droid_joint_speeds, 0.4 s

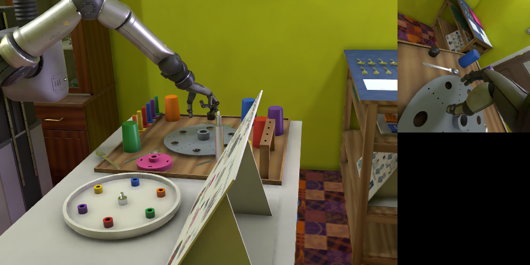R joints 128 -10 31 89 -75 -12 60, 536 119 877, 0 0 -100, 85 53 0, 58, tips 13 4 104, 20 75 106, 5 75 105, -9 34 55. Torso joints 724. Base. Camera 859 -1178 1336, -23 90 -37, 97 23 -4

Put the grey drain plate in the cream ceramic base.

[0.08, -0.07, -0.15, 0.10, -0.44, -0.23, 1.06, 0.28, 0.000, 0.000, 0.000, 0.000, 0.000, 0.000, 0.000, 0.000, 0.000, 0.000, 0.000, 0.000, -0.002, 0.000, 0.000, 0.000]
